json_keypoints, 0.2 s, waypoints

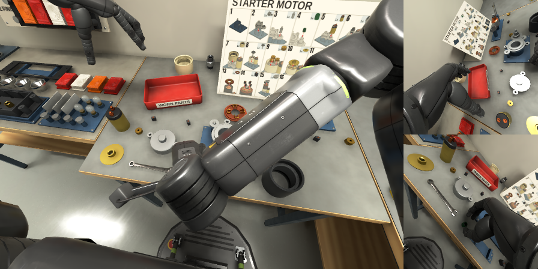R 278 94 861, 0 0 -100, 93 36 0, 30, tips 15 25 124, 24 69 125, 6 70 125, -10 40 66, -21 39 59. L 461 279 1064, 0 0 -100, -65 76 0, 96, tips 15 12 123, 21 -106 124, 4 -106 125, -13 -107 122, -28 -104 102. Base. Camera 139 17 1266, 53 11 -84, 17 -98 -2
{"right": {"points": [278.6, 93.7, 980.5, 255.1, 84.9, 860.6, 301.5, 102.7, 860.5], "thumb": [15.4, 24.8, 124.2], "index": [23.9, 69.3, 125.4], "middle": [6.1, 69.7, 125.0], "ring": [-9.7, 39.8, 65.9], "little": [-21.4, 38.6, 59.5]}, "left": {"points": [461.2, 279.4, 1183.7, 423.7, 323.4, 1063.5, 499.2, 235.3, 1063.8], "thumb": [15.1, 12.0, 123.1], "index": [21.1, -105.7, 124.2], "middle": [4.0, -106.2, 125.3], "ring": [-12.5, -106.9, 121.5], "little": [-28.1, -104.4, 102.2]}, "base": [0.0, 0.0, 0.000]}

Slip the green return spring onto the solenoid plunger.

{"right": {"points": [279.7, 93.6, 970.0, 256.1, 84.7, 850.1, 302.5, 102.6, 850.0], "thumb": [15.6, 24.7, 124.2], "index": [23.9, 69.4, 125.4], "ring": [-9.8, 39.8, 65.8], "little": [-21.1, 38.6, 59.5]}, "left": {"points": [461.7, 279.0, 1183.4, 424.2, 323.1, 1063.3, 499.7, 235.0, 1063.5]}, "base": [0.1, 0.0, 0.000]}
